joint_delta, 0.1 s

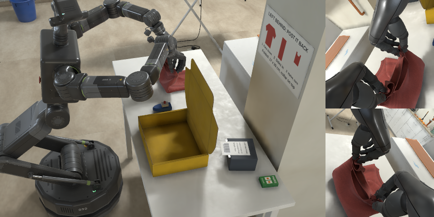R joints 113 32 -92 92 85 -64 29, 578 -62 133, -5 -3 -100, 82 57 -6, 1, tips 15 36 125, 22 51 126, 4 53 126, -13 47 122, -28 49 109. L joints 109 31 -86 92 82 -68 29, 578 53 134, -5 3 -100, -82 57 6, 0, tips 12 -36 125, 20 -49 125, 4 -51 126, -13 -47 122, -28 -48 109. Torso joints 176. Base. Camera 146 -1503 1187, 19 73 -66, 97 -25 0

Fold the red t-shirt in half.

R484466501418519497445499t502525491i498488495m500494497r500499500l500500500 L490463498416514495446500t506475491i500512495m500506497r500500500l500500500 B500500500
